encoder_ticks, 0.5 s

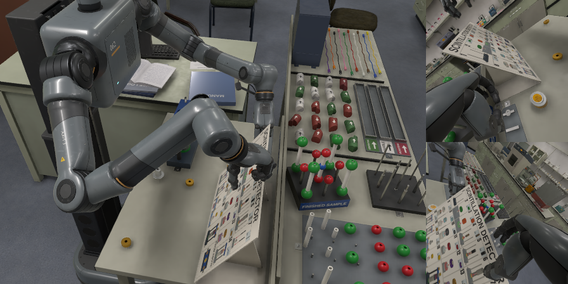R joints 17 50 6 116 69 -90 -11, 546 -313 319, 0 0 -100, 77 64 0, 59, tips 16 9 124, 27 84 125, 6 84 125, -13 41 66. L joints 31 35 -37 99 68 -70 -35, 551 68 130, 0 0 -100, -21 98 0, 4, tips 17 -30 107, 25 -58 109, 6 -44 65, -13 -42 58. Torso joints 752. Base. Camera 564 -922 958, -13 74 -66, 98 19 2
2247,2612,2114,3369,2835,1024,1919,59,16,9,124,27,84,125,6,84,125,-13,41,66,2403,2449,1631,3175,2818,1256,1651,4,17,-30,107,25,-58,109,6,-44,65,-13,-42,58,752,0,0,2048

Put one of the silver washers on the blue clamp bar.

2247,2612,2113,3369,2835,1024,1919,59,16,8,124,27,84,125,6,84,125,-13,40,66,2346,2461,1646,3353,2617,1236,2005,0,18,-34,106,25,-55,107,6,-44,66,-13,-41,59,752,0,0,2048
